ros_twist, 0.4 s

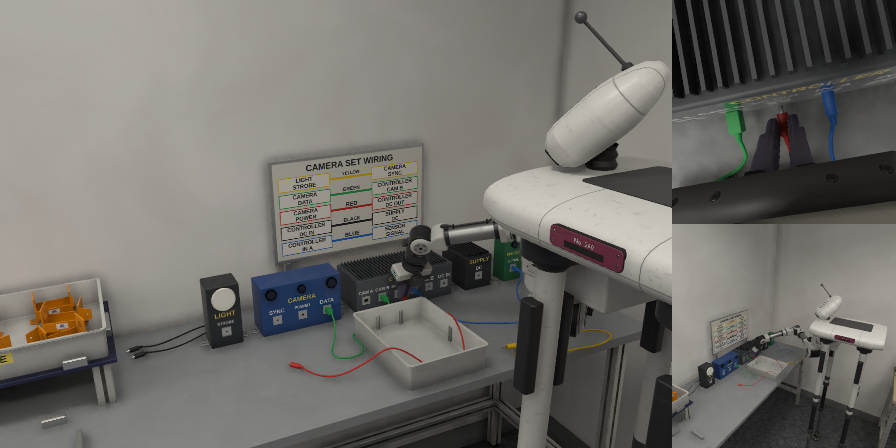R 841 9 56, 43 0 -90, 1 -100 0, 11. Base. Camera -593 829 838, 87 -37 -32, -40 -92 -3

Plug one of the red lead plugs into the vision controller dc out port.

twist: {linear: {x: 0.023, y: 0.001, z: 0.002}, angular: {x: 0.00, y: 0.00, z: 0.00}}
gripper: {position: 0.000}
cmd_vel: {linear: {x: 0.000, y: 0.000}, angular: {z: 0.000}}
